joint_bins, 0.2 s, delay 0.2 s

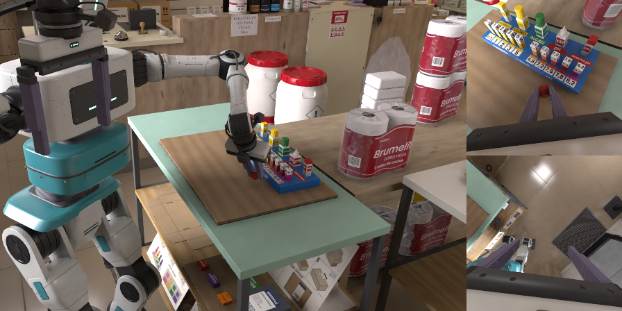R joints -20 142 44 74 -45 111 -158, 410 -332 457, 0 0 -100, 0 -100 0, 128. L joints 91 48 -107 106 -109 102 152, 435 354 58, -2 52 -86, 100 4 0, 25. Torso joints 341. Base. Camera 986 -836 788, -42 79 -45, 87 49 3

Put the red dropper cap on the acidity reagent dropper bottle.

128 128 128 128 128 128 128 255 122 162 144 131 152 98 126 34 128 128 128 128
